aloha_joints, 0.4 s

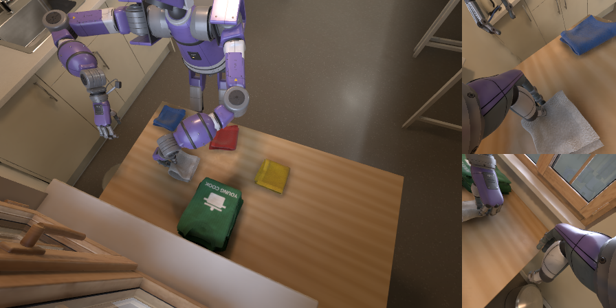R joints 137 74 -121 128 59 -54 55, 463 -247 982, 0 0 -100, 99 17 0, 55, tips 15 12 124, 21 81 125, 4 82 125, -12 82 122. L joints 96 19 -80 71 93 -69 -52, 528 -7 879, 2 17 -98, 14 97 17, 3, tips 15 -31 125, 22 -50 126, 3 -49 126, -12 -47 121. Torso joints 442. Base. Camera 887 414 1816, -41 -16 -90, -20 98 -8
[1.672, 0.327, -1.404, 1.236, 1.622, -1.211, -0.900, 0.03, 0.015, -0.031, 0.125, 0.022, -0.050, 0.126, 0.003, -0.049, 0.126, -0.012, -0.047, 0.121, 2.388, 1.297, -2.108, 2.239, 1.023, -0.942, 0.963, 0.57, 0.015, 0.012, 0.124, 0.021, 0.081, 0.125, 0.004, 0.082, 0.125, -0.012, 0.082, 0.122, 0.442, 0.000, 0.000, 0.000]

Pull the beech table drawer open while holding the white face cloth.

[1.715, 0.391, -1.395, 1.298, 1.670, -1.227, -0.878, 0.00, 0.022, -0.079, 0.099, 0.017, -0.021, 0.109, 0.006, -0.033, 0.117, -0.012, -0.047, 0.121, 2.388, 1.297, -2.108, 2.239, 1.023, -0.942, 0.963, 0.57, 0.015, 0.012, 0.124, 0.021, 0.082, 0.125, 0.004, 0.082, 0.125, -0.012, 0.082, 0.122, 0.442, 0.000, 0.000, 0.000]
